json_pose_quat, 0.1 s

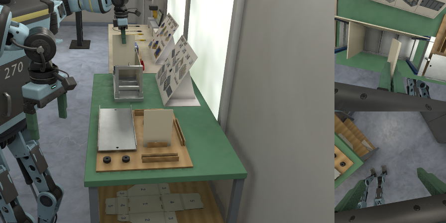R 425 -323 328, 0 0 -100, 0 -100 0, 110. L 209 618 284, 8 3 -100, 45 -89 0, 2. Base. Camera 930 -980 772, -25 86 -45, 95 31 5
{"right": {"position": [0.425, -0.323, 0.328], "rotation": [0.001, -1.000, 0.000, -0.001], "gripper": 0.110}, "left": {"position": [0.209, 0.618, 0.284], "rotation": [0.008, -0.972, -0.232, -0.042], "gripper": 0.002}, "base": [0.000, 0.000, 0.000]}

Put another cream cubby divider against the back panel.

{"left": {"position": [0.198, 0.645, 0.243], "rotation": [0.008, -0.971, -0.236, -0.042], "gripper": 0.000}}
